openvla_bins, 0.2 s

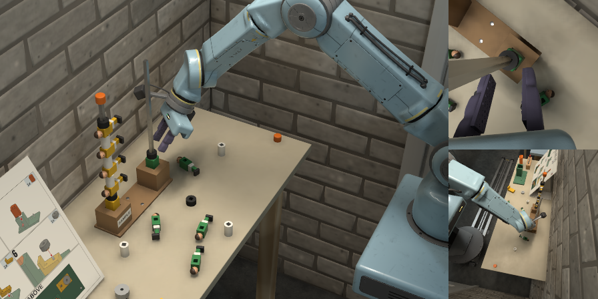R -151 -29 1692, -51 77 38, -34 -59 73, 33. Camera 1150, 1 -78 -62

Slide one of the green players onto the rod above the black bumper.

141 116 132 130 153 140 116
